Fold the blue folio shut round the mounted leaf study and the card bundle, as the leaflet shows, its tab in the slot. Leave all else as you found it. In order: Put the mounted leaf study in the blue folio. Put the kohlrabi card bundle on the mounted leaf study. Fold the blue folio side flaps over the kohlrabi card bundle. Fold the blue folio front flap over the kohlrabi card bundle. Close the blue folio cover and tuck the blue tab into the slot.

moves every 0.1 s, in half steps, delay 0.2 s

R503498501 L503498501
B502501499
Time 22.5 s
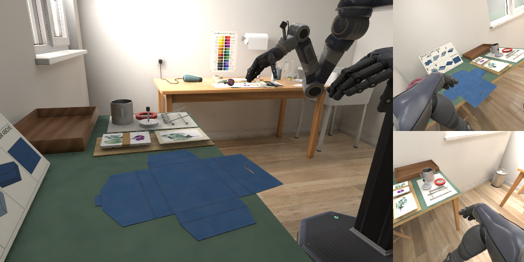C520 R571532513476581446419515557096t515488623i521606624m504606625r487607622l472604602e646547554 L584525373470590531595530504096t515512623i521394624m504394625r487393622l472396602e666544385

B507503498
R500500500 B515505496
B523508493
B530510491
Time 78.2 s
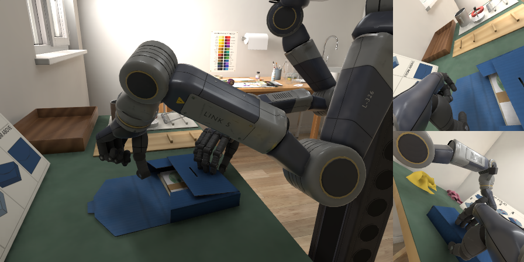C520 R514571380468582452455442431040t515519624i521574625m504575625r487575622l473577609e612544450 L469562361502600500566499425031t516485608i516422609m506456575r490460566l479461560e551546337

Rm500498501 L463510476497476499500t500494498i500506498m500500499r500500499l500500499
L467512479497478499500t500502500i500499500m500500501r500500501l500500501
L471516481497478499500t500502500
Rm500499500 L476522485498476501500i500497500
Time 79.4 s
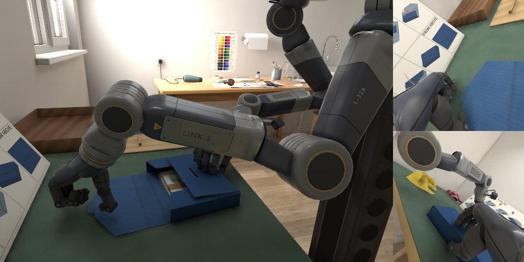C520 R514571380468582452455442431040t515519624i521574625m504574625r487575622l473577609e612544450 L452577350505600498594495467029t516483607i516423608m506456574r490460567l478461560e548545339

hold
L503498501
Rm500499500 L504502502
L507510503
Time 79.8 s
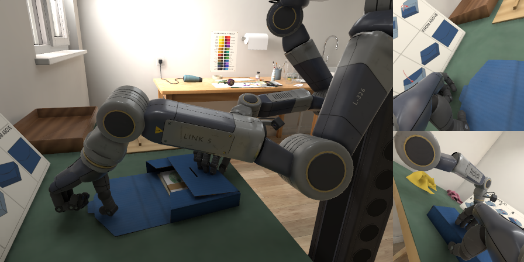C520 R514571380468582452455442431040t515519624i521574625m504575625r487575622l473577609e612544450 L452578350505600498595495469029t516483607i516423608m506456574r490460567l478461560e548545340

L510512505
L513506506
L513502506
L514502507
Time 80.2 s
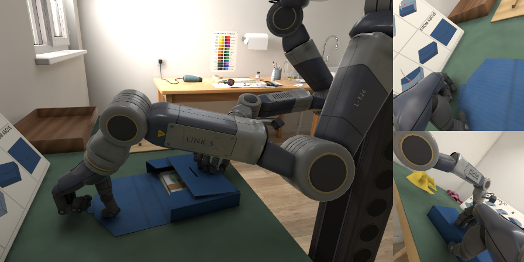C520 R514571380468582452455442431040t515519624i521574625m504575625r487575622l473577609e612544450 L453580351505600498595495469029t516483607i516423607m506456574r490460567l478461560e549546340

L514502507
Rm500498500 L510500505500500500500
L509500503502500503500
L509498503503500508500i500502500
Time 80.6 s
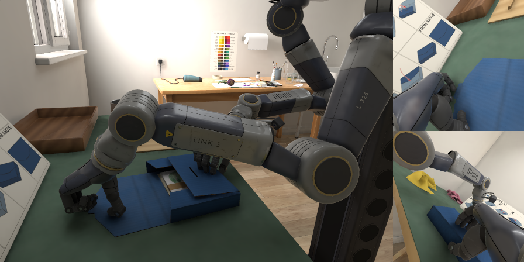C520 R514571380468582452455442431040t515519624i521574625m504575625r487575622l473577609e612544450 L455580352504600498595496470029t516483607i516422607m506456574r490460567l478461560e552548341

L509496503503500512500i500503500
L509494503505500516500
Rm499501501 L510494505505502516500i500504500
Rt499501500 L512496507504502514500i500504499
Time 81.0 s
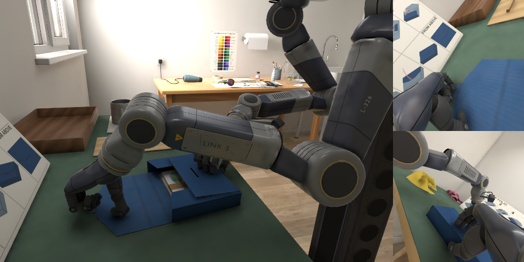C520 R514571380468582452455442431040t515519624i521574625m504573625r487575622l473577609e612544450 L457580352498600500595502470030t516483607i516421608m506456574r490460567l478461560e556550342

L513496506502500511500
Rt498502500 L513498506502500506500t500498500i500504499m500500499r500500499
L513500506501500497500t501495499i501507498m500500497r500500497l501500498
Rt497503500 L513504508496502486500t501492498i502511497
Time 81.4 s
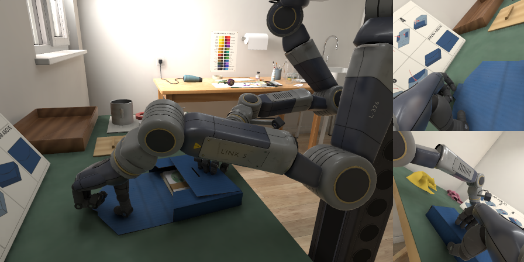C520 R515570380468582452455443431041t517518625i521574625m503574626r487575622l473577609e612544450 L458578353488599503595512470030t516483607i515420609m506456574r490460567l478461560e562552344

R497502499500500500500t497504499 L510504508495502484500t500502500i501505498m500500501r500500501l501500500
Rt496505499m501501499 Li501506498r500500502l500500501
Li501506498
Rt495506499 Li502508498
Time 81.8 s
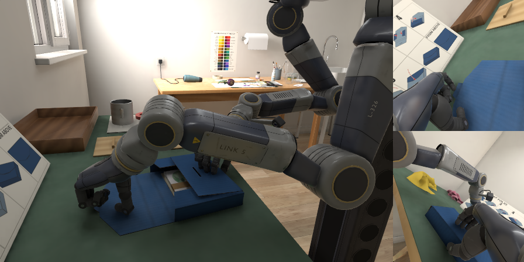C520 R515570380469582452455443431043t517516625i521574625m503574626r487575622l473577609e612543449 L459578353494600501595506470025t517477605i515419609m506456572r490460564l479461558e560552343

Rt497507499i500498500m500498500r500494500l500494500 Li502510497
Rt498509499i500497500m500497500 Li502511497
Li502511497
Li502511497
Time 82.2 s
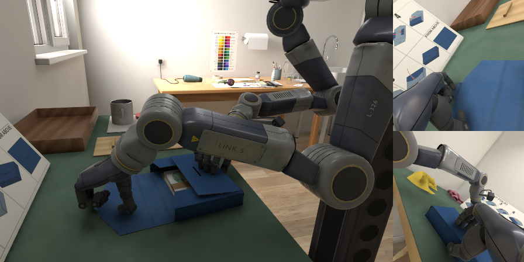C520 R515570380469582452455443431043t517517624i521573625m504575625r487574622l473576609e612544449 L460578353495600501595505471031t516483606i515418608m506456574r490460566l479461559e560552343

Li501508499
Ri500498500m500496500r500498500l500498500
Rt500504500i500497500 Li500500501
Ri500498500r500498500l500498500 Li499497502
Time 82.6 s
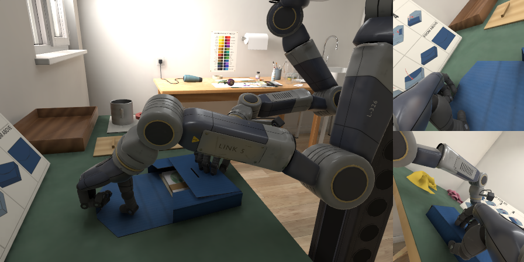C520 R514571380469582452455443431037t516521624i521571625m504574625r487569622l472571609e612544449 L460579354495600501595505470025t516483606i517429605m506456574r490460566l479461559e560552344

Rt500503500r500498500l500498500 Li499496502
Ri500498500m500496500r500498500l500498500 L503500501i499495502
Rr500498500l500498500 L506502498i499495502
Ri500499500 L505498497499500498500i499495502
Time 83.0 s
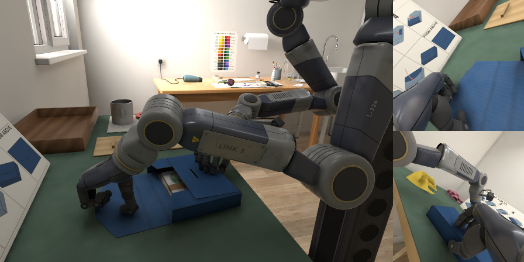C520 R514571380469582452455443431034t516523624i521570625m504572625r487567622l472569609e612544450 L460579354495600501595505470025t516483606i517429606m506456574r490460566l479461559e560552344

Rt499501500m500498499 L498486497499500496500i499495502
L488480496499500491500i499496501
Ri500501500 L480486494495500484500
Rt499501500 L477496494493500483500i500500499
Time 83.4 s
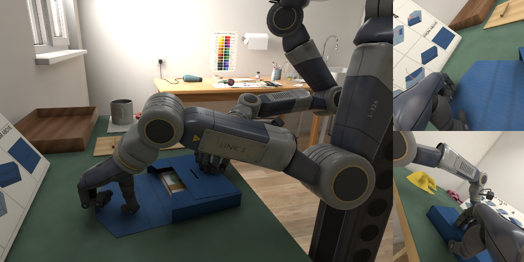C520 R514571380469582452455443431033t516522624i521569625m504572626r487565622l472567609e612544450 L461578353497600501595503470028t516483606i516424608m506456574r490460566l479461559e560551343

L485510495i500502499
L496518498
L506516501i500501500
L509508503
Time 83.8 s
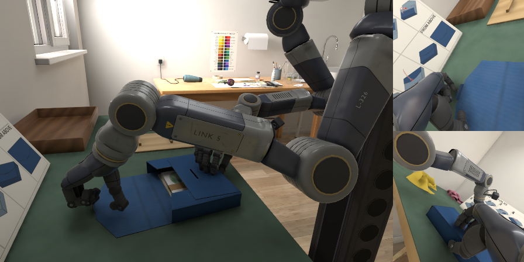C520 R514571380469582452455443431034t516522625i521570625m504571625r487565622l472567609e612544450 L457577352507600498595493470029t516483606i516422608m506456574r490460566l479461559e551547341

Rt499500500 L510502505
L513502506
L514502507
L514502507
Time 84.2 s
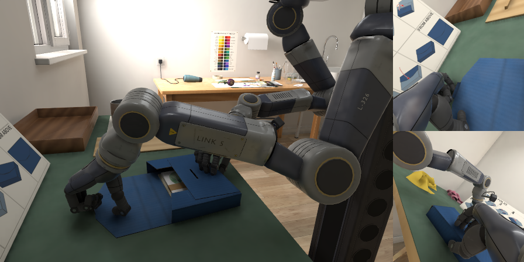C520 R514571380469582452455443431034t516522625i521570625m504571625r487565622l472567609e612544450 L458580352506600498595494470028t516483606i516423607m506456574r490460566l479461559e553548341

L513502508i500503500
L512500507
L509496506i501506499
L508492505
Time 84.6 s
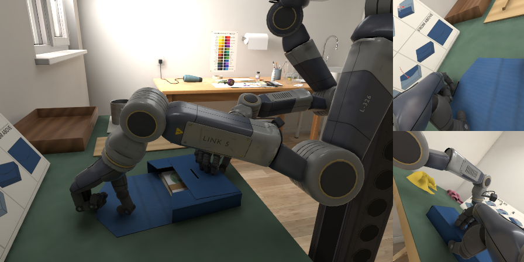C520 R514570380469582452455443431034t516521625i521570625m504570625r487565622l472567609e612544450 L460579352506600498595494470030t516483606i515419608m506456574r490460566l479461559e555549342

L509484506i501508498
L510474505i502509498
L512462507i502510497
L515452509i502510497
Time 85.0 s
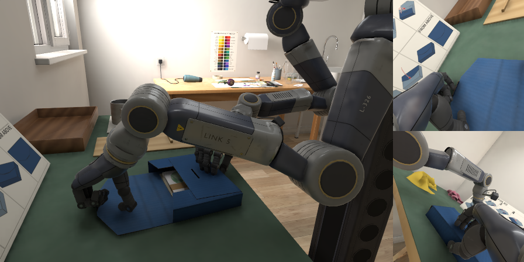C520 R515570380469582452455443431035t517520625i521570625m504570625r487565622l472567609e612544449 L460577353506600498595494470031t516483606i515418609m506456574r490460566l479461559e555549342

L522444512i502510497e492494488
L531442515i502510497
L543444518i502509498
L549448520i501507499
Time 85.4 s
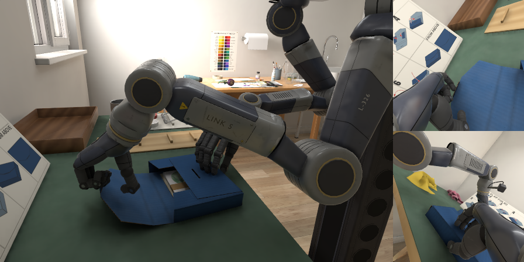C520 R515570380469582452455443431035t517520625i521570625m504570625r487565622l472567609e612544449 L463567354505600498595494470029t516483606i516422607m506456574r490460566l479461559e553548341

L553454523i500504500
L556462523i500501501
L557472525i500499501
L557486525i499497501
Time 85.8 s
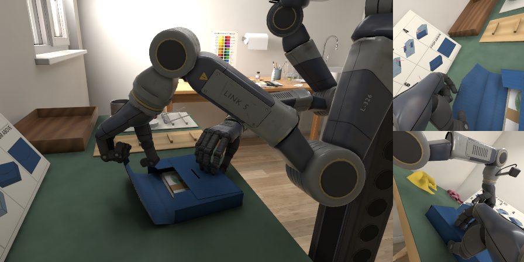C520 R515571380469582452455443431035t517521625i521570625m504571625r487565622l472567609e612544449 L472556358506600498595494470025t516483606i517430606m506456574r490460566l479461559e554549341

L553504523i499497501
L548518522i499496501
L541526519
L518520510i499497501
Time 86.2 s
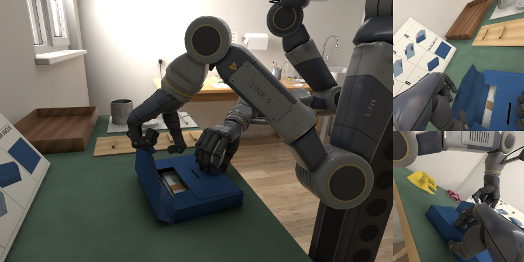C520 R515571380469582452455443431035t517521625i521570625m504571625r487565622l472567609e612544449 L485553363506600498595494470026t516483606i517427607m506456574r490460566l479461559e561552344

L473498489i500497501
L438486474
L422492468i500498500
L422498468
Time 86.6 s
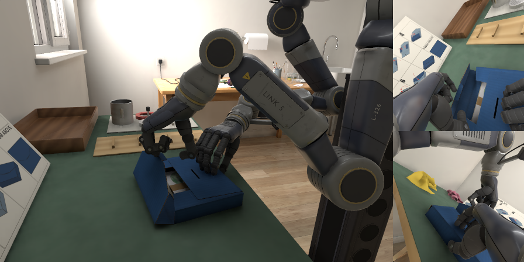C520 R515571380469582452455443431034t517521625i521570625m504571625r487565622l472567609e612544449 L487556364506600498595494470028t516483606i516424608m506456574r490460566l479461559e564553345

L423488469
L426482472t499506506i499494507
L435488478500500500500t499508509i499495508
L442498485499502498500t499506506i499495506
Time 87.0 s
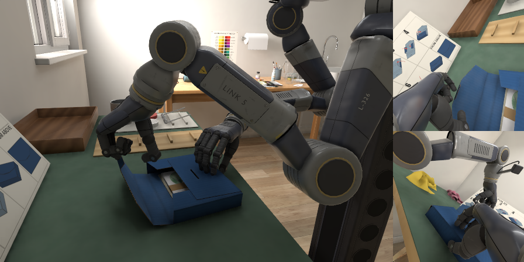C520 R514571380469582452455443431034t517521625i521570625m504571625r487565622l472567609e612544449 L470554357507600498595493469029t516483606i516422608m506456574r490460566l479461559e551547340

L450510490t500506509i500491511
L460520493497502499500t502508510i500492510
L475530498
L485534503500502500500t502504504
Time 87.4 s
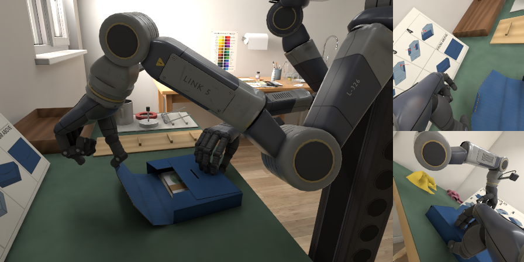C520 R514571380469582452455443431034t517521625i521570625m504571625r487565622l472567609e612544449 L456554353509600497594491468041t515491616i515413619m506456574r490460566l479461559e541540338

L493532504500502500500
L495522503t500501500
L498510501500500500500t498501500
hold
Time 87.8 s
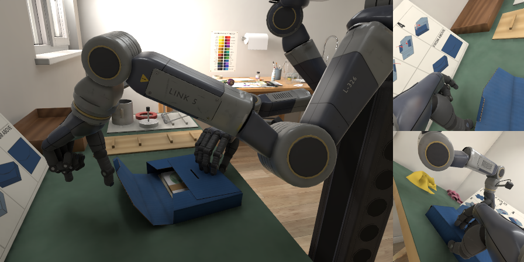C520 R514571380469582452455443431034t517521625i521570625m504571625r487565622l472567609e612544450 L452561353510599497594490467051t517498624i515408625m506456574r490460566l479461559e540539338

Lt498500500
hold
L508500505498500497500
L526502514496500491500
L543502522495500484500
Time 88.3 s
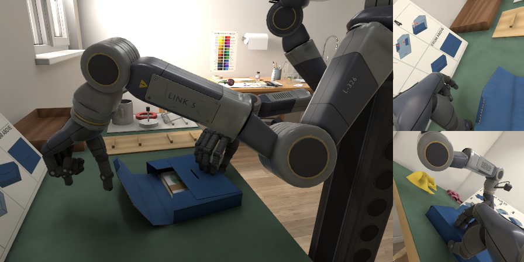C520 R514571380469582452455443431034t517521625i521570625m504571625r487565622l472567609e612544450 L451562353510599497594490467051t515498624i515408625m506456574r490460566l479461559e540540339

L552502525493498478500
L558502527491496475500
L560506525490496473500
L560514525492496474500
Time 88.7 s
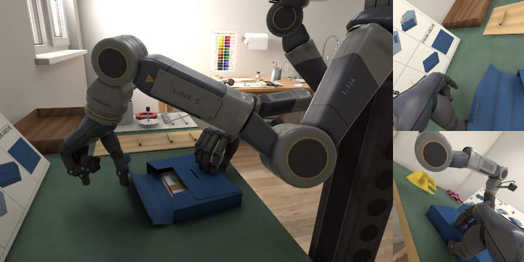C520 R514571380469582452455443431034t517521625i521570625m504571625r487565622l472567609e612544450 L460563356521598493592478468051t515498624i515408625m506456574r490460566l479461559e541540340

L557524522494496476500e509506503
L555528519493496478500t501501500
L545520514495494484500
L537508512498492494500
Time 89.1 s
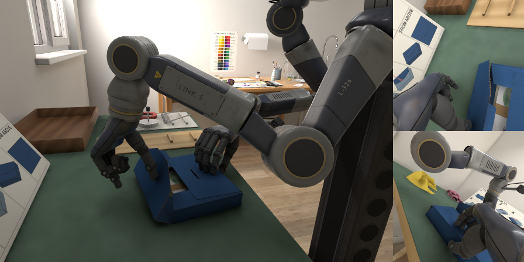C520 R514571380469582452455443431034t517521625i521570625m504571625r487565622l472567609e612544450 L473566361539591488587459473050t514497624i515408625m506456574r490460566l479461559e542542341

L534498511502488506500
Rm500499500 L532492512504484517500t502501500
R502500499t498499500i500502500m500501500r500504500l500504500 L529492512504482521500
R503498498500498500500t498497500i500505500m500504500r500509500l500509500 L524494511505484523500
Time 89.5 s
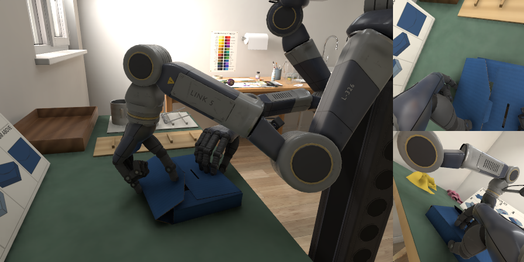C520 R514571380469582452455443431034t517521625i521570625m504571625r487565622l472567609e612544450 L482568364544589489587455479052t515498624i515407625m506456574r490460566l479461559e547545343

Ri500506500m500505500r500511500l500511500 L518498510504486521500i501503501
Rt499497499m500505500 L515500509501486516500i501504501
L515500509500486512500
Rt500499500m500501500 L514502510501488509500t500499500
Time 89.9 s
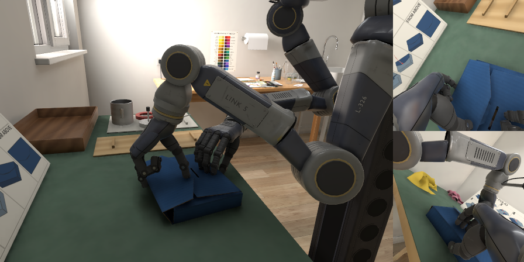C520 R515570380469582452456443431040t515519625i521574625m504574625r487573622l472575609e612544450 L486567366529596497595470489053t516499624i515406625m506456574r490460566l479461559e558551345

L513502508500490507500i500504500
L513502508499490506500i501504500
L514504510499490506500
L513504508499492506500t503497501
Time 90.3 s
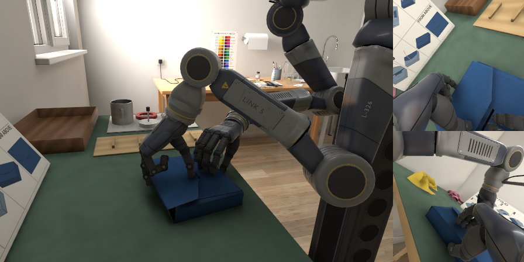C520 R515570380469582452456443431045t515517624i521576625m504577625r487577622l472579609e612544450 L489567368522597500597478499053t514500624i515408625m506456574r490460566l479461559e564554347

L509506506500496507500t504495501i500502500
Rt499501500 L504506502499500510500t504495501
L503506501499500510500
L502504499499500510500i500500501
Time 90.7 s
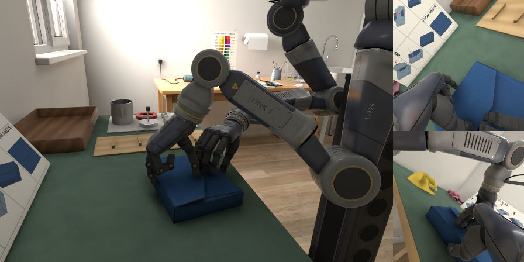C520 R515570380469582452456443431045t515517625i521576625m504577625r487577622l472579609e612544450 L491568369518598500598482504053t514501624i516410625m506456574r490460566l479461559e568555349

Lt502496501
Rt499502499 Li499499500
Lt501497501i500498500
Lt500491500i500505500m500500499r500500499
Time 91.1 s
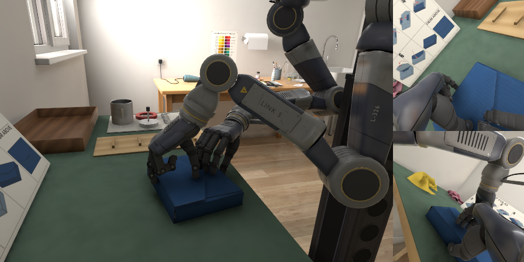C520 R515570380469582452456443431045t515517625i521576625m504577625r487577622l472579609e612544450 L491568369513599500599487504052t516499624i515410626m506456574r490460566l479461559e572556350

Lt500482500i501516500m500500497r500500497l500500498
Lt501470498i502527498l501500497
Rt499501500 Lt501471498i502525498m500500497r500500497
Lt501480498i502520498m500500497r500500497l501499497
